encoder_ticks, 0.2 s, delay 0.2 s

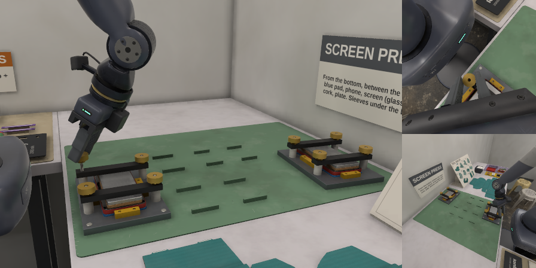R joints 9 31 119 15 58 -165, 269 16 85, -41 29 -87, 58 81 0, 27. Torso joints 523. Base. Camera 236 -635 320, 37 88 -31, 92 -38 1
2155,2399,3403,2220,2713,169,27,523,0,0,2048

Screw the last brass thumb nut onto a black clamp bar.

2155,2412,3403,2223,2699,165,22,523,0,0,2048
